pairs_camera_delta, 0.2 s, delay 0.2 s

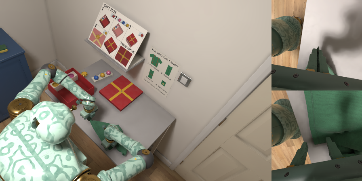R -178 374 1331, -17 62 77, 66 -51 55, 49. L -324 196 1376, -17 62 76, 65 -51 56, 3. Base. Camera 2097, 16 -62 -77

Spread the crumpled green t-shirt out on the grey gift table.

R: position x=+3 y=+5 z=+5 | L: position x=+0 y=+0 z=+0 rotation rx=+0.0 ry=-0.1 rz=+0.0 grip=-1 | base forward=+0 left=+0 turn_left=+0.0
